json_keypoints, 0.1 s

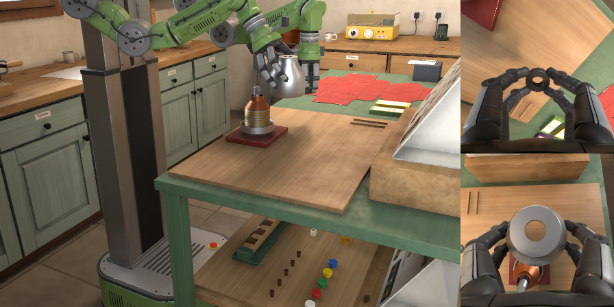R 519 -42 217, 57 0 -82, 0 -100 0, 84, tips 19 -51 147, 18 49 147, -18 48 147, -18 -51 147. L 492 210 126, 0 0 -100, -51 86 0, 25, tips 19 21 146, 18 -20 146, -18 -19 146, -18 19 146. Base. Camera 974 -1160 481, -46 80 -38, 87 49 -3
{"right": {"points": [450.7, -42.7, 315.9, 518.5, 9.5, 217.1, 518.6, -94.1, 216.7], "thumb": [18.8, -51.0, 147.2], "index": [18.4, 48.6, 146.8], "middle": [-18.4, 48.0, 146.8], "ring": [-18.4, -50.8, 146.6]}, "left": {"points": [492.0, 209.9, 246.4, 480.0, 229.1, 126.4, 503.0, 190.1, 126.4], "thumb": [18.6, 21.3, 146.0], "index": [18.4, -19.9, 145.8], "middle": [-18.4, -18.6, 145.9], "ring": [-18.4, 19.2, 145.6]}, "base": [0.0, 0.0, 0.000]}

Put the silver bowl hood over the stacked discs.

{"right": {"points": [388.7, -28.9, 326.5, 451.9, 22.1, 227.6, 460.4, -66.1, 227.3], "thumb": [18.7, -33.8, 147.1], "index": [18.4, 17.6, 142.8], "middle": [-18.4, 17.0, 142.8], "ring": [-18.4, -16.8, 142.6]}, "left": {"points": [491.1, 209.6, 246.9, 483.2, 222.4, 126.9, 498.5, 196.4, 127.0], "thumb": [18.4, 18.1, 145.0], "index": [17.4, -14.1, 143.9], "middle": [-19.4, -16.4, 145.5], "ring": [-19.4, 15.9, 144.6]}}
